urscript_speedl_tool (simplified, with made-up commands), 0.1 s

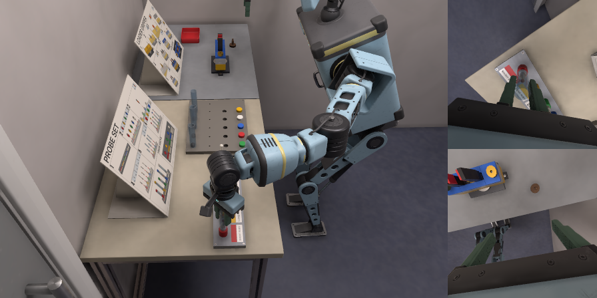R 109 717 1680, 0 100 0, -2 0 100, 110. L -2 851 577, 0 100 0, -72 0 70, 24. Base. Camera 935, 0 70 71, 100 0 0

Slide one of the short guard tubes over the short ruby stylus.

right: speedl(in_tool([0.000, 0.000, 0.000, 0.00, 0.00, 0.00]), a=5)
right: rq_move(0)
left: speedl(in_tool([0.003, 0.004, 0.016, 0.00, 0.00, 0.00]), a=5)
left: rq_move(255)
set_base([0.000, 0.000, 0.00])
